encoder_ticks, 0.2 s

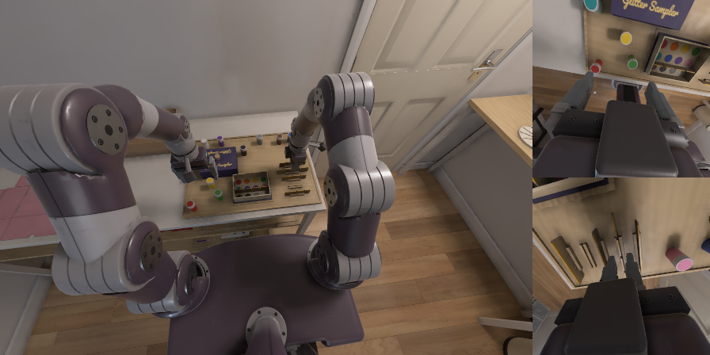R joints 0 33 20 99 1 28 -90, 457 -188 64, 0 1 -100, 100 -2 0, 19. L joints -4 8 16 116 0 39 4, 379 166 183, 0 0 -100, 0 -100 0, 94. Torso joints 705. Base. Camera 10 -9 746, 51 -7 -86, -13 -99 0
2049,2425,2272,3170,2058,2369,1029,19,2002,2145,2231,3373,2049,2492,2093,94,705,0,0,2048

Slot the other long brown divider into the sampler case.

2044,2447,2282,3161,2051,2344,1037,19,2002,2146,2230,3372,2049,2492,2093,94,705,0,0,2048
